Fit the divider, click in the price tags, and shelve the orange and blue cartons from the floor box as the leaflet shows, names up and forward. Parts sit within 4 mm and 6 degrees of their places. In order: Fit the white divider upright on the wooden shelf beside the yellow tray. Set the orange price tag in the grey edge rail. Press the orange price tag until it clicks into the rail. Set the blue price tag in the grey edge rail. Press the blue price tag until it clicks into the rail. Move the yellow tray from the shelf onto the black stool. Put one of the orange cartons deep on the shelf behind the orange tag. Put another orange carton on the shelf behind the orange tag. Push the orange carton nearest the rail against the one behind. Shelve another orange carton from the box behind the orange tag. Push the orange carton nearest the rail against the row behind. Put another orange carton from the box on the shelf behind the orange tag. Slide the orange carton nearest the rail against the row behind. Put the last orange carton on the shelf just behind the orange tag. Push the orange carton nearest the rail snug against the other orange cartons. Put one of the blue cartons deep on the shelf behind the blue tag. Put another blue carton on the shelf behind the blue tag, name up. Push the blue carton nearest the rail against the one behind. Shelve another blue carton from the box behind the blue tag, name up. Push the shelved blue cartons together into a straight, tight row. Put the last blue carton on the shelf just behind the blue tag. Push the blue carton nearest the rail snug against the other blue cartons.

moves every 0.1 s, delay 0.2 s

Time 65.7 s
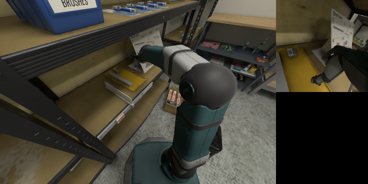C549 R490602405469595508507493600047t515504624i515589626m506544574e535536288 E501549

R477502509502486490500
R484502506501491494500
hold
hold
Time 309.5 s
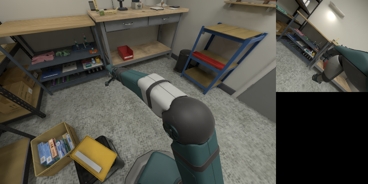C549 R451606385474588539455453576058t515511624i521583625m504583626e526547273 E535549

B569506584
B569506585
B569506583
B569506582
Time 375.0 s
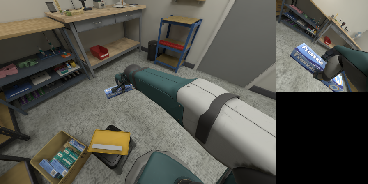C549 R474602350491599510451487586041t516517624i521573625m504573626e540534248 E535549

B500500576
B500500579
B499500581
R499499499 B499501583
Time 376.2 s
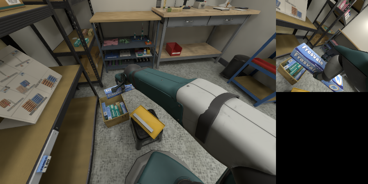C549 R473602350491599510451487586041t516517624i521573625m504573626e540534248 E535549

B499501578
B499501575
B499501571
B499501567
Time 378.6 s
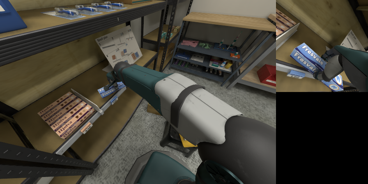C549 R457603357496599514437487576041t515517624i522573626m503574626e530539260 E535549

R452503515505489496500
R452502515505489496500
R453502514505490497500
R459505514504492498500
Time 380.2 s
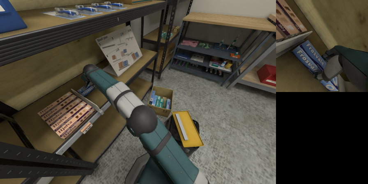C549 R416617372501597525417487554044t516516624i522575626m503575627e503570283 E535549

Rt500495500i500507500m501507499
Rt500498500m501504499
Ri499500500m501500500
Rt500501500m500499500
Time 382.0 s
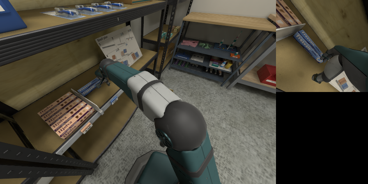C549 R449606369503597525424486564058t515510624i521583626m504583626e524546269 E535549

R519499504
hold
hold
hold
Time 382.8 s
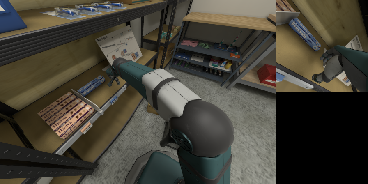C549 R460606371505597525428486568058t515510624i521583626m504583626e528543268 E535549

B500500475
R501500500 B500500469
B500500463
B500500457
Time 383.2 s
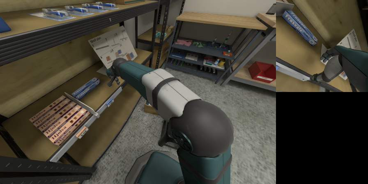C549 R460606371505597525428486568058t515510624i521583626m504583626e527543268 E535549

B500500452
R501499500 B500500447
B500500443
B500500438
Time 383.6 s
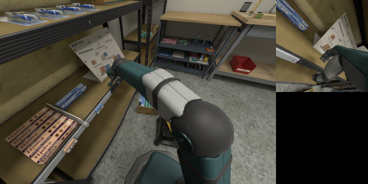C549 R460606371505597525428486568058t515510624i521583626m504583626e528543268 E535549

B501500433
R501500501 B501500429
B500500426
B500500423
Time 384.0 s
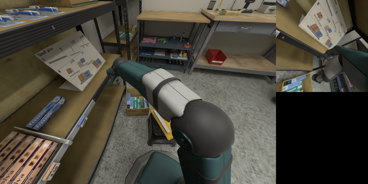C549 R461606372505597525428486568058t515510624i521583626m504583626e527543267 E535549

B500500420
B500500418
B500500416
B501500415
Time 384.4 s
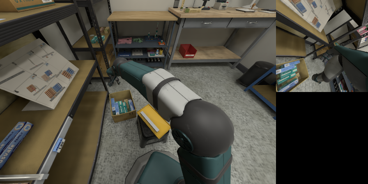C549 R461606372505597525428486568058t515510624i521583626m504583626e528543268 E535549

R501500500 B501500414
B500500413
B500500413
B500500414
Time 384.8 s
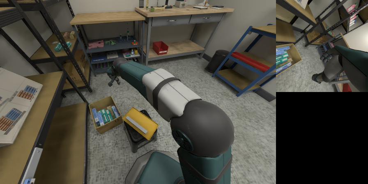C549 R461606372505597525428486568058t515510624i521583626m504583626e528543268 E535549

B500500415
B500500416
B501500418
B501500421
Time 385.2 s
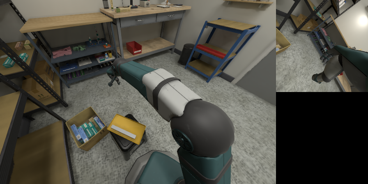C549 R461606372505597525428486568058t515510624i521583626m504583626e528543268 E535549

B500500423
B500500427
R500500500 B500500431
R500500500 B500500434
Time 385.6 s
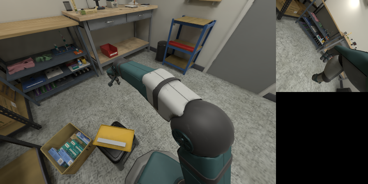C549 R461606372505597525428486568058t515510624i521583626m504583626e528543268 E535549

B500500438
B500500444
B500500449
B500500454
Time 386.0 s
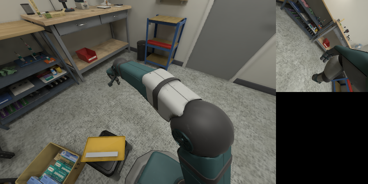C549 R460606372505597525428486568058t515510624i521583626m504583626e527543268 E535549

R500500500 B501501459
B501501465
B500501471
R500499499 B500501477
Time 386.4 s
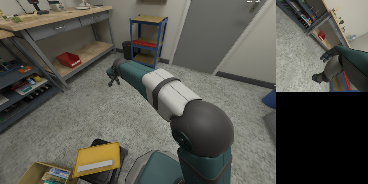C549 R460606372505597525428486568058t515510624i521583626m504583626e528543268 E535549

B500501484
R499500500 B500501490
hold
R500500500 B503501503
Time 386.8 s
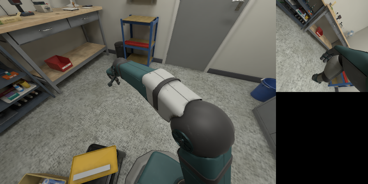C549 R460606371505597525428486568058t515510624i521583626m504583626e528543268 E535549

B509501510
B516501516
B523501521
R500500500 B529501526
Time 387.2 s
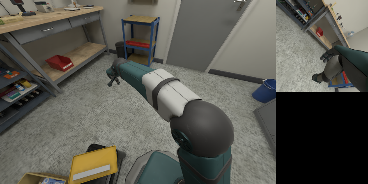C549 R460606371505597525428486568058t515510624i521583626m504583626e528543267 E535549

B534501531
R499500499 B540501538
B545502545
B550502552
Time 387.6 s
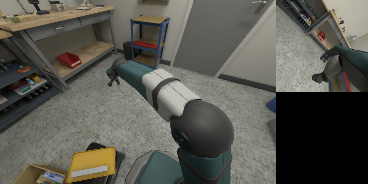C549 R460606371505597525428486568058t515510624i521583626m504583626e527543266 E535549

B555503556
R500500500 B560503561
B563504565
B565504568
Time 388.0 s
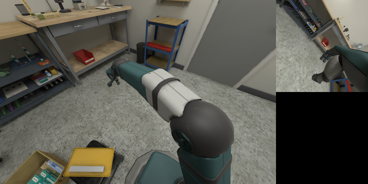C549 R460606371505597525428486568058t515510624i521583626m504583626e527543265 E535549

R499500500 B568504571
B571505574
B572505577
B573505577
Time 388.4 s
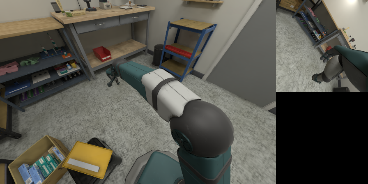C549 R459606371505597525428486568058t515510624i521583626m504583626e528543268 E535549

B573505577
B573506577
B573506576
B571505573
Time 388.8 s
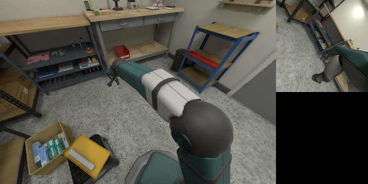C549 R459606371505597525428486568058t515510624i521583626m504583626e528543268 E535549

B569505571
B566505569
B563505565
B559504560
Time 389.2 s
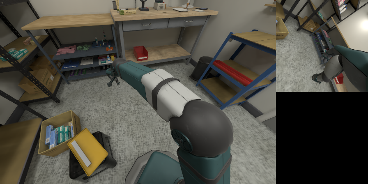C549 R459606371505597525428486568058t515510624i521583626m504583626e527543266 E535549

B555503555
B551503550
B546503546
B541502540
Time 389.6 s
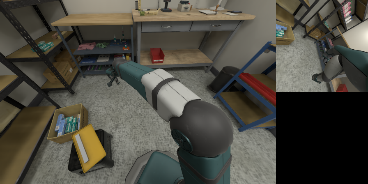C549 R459606371505597525428486568058t515510624i521583626m504583626e528543268 E535549

R501499500 B535502532
B529501526
B523501519
B517501513
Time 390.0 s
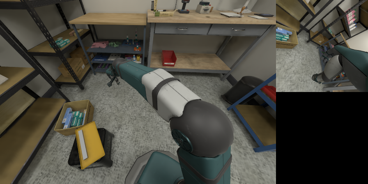C549 R460605371505597525428486568058t515510624i521583626m504583626e528543267 E535549

R501500500 B511500508
hold
R500500500
hold
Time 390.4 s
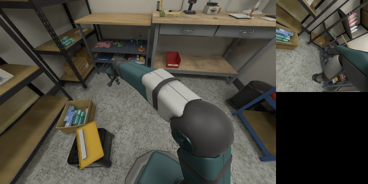C549 R460606371505597525428486568058t515510624i521583626m504583626e528543268 E535549

hold
hold
hold
hold
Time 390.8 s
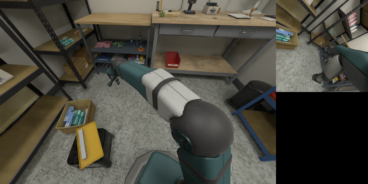C549 R460606371505597525428486568058t515510624i521583626m504583626e528543268 E535549

hold
hold
hold
B502500503
B507500508
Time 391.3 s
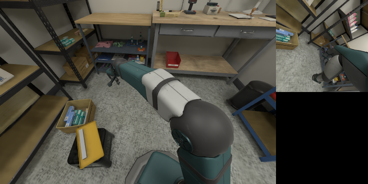C549 R460606371505597525428486568058t515510624i521583626m504583626e528543268 E535549

B513500514
B518500518
B522500523
B527501528
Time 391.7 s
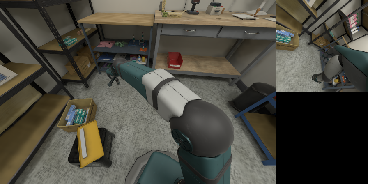C549 R460606371505597525428486568058t515510624i521583626m504583626e528543268 E535549

R499500499 B532501535
B536501539
B540501544
B545502551
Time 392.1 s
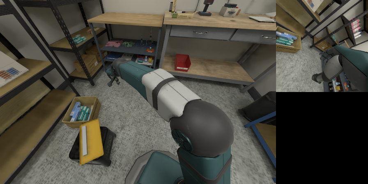C549 R460606371505597525428486568058t515510624i521583626m504583626e528543269 E535549

B549502558
R499500500 B552503562
B556503566
B559504569
